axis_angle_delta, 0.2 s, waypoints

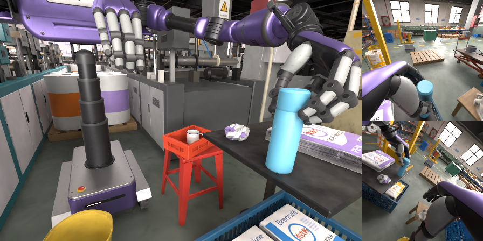R 650 129 983, 0 0 -100, 100 0 0, 168, tips 26 -18 216, 37 182 218, 7 183 219, -22 184 213, -49 181 180. L 1054 434 888, 0 -57 -82, -100 0 0, 57, tips 26 -37 218, 41 -119 219, 11 -121 219, -17 -71 101, -37 -71 92. Camera 1311 -7 993, -84 44 -31, 45 89 2

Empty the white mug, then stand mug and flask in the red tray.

right position: 0.0 0.0 0.0
left position: 0.0 0.0 0.1; rotation: -0.59 -0.77 0.24 0.1; gripper: 4.2; thumb: 0.2 -2.9 -0.6; index: -0.2 1.5 -0.4; middle: 0.0 1.4 -0.4; ring: -0.1 -0.1 -0.2; little: 0.0 -0.1 -0.3
